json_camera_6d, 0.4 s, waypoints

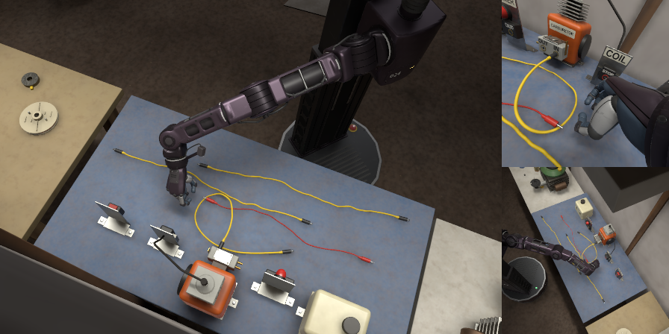R -178 90 1211, 35 51 78, -33 85 -40, 9, tips 14 24 90, 15 54 91, 6 37 62, -8 34 55, -18 33 50. Base. Camera 1197, 2 -42 -91
{"arm": {"position": [-0.178, 0.090, 1.211], "rotation": [0.874, 0.120, -0.471, -0.334, 0.852, -0.403], "gripper": 0.009, "thumb": [0.014, 0.024, 0.090], "index": [0.015, 0.054, 0.091], "middle": [0.006, 0.037, 0.062], "ring": [-0.008, 0.034, 0.055], "little": [-0.018, 0.033, 0.050]}, "base": [0.000, 0.000, 0.000]}

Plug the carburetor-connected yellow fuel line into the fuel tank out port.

{"arm": {"position": [-0.046, 0.148, 1.155], "rotation": [0.918, -0.084, -0.387, -0.094, 0.903, -0.420], "gripper": 0.009, "thumb": [0.013, 0.024, 0.091], "index": [0.015, 0.054, 0.091], "middle": [0.006, 0.037, 0.062], "ring": [-0.008, 0.034, 0.055], "little": [-0.017, 0.033, 0.049]}, "base": [0.000, 0.000, 0.000]}
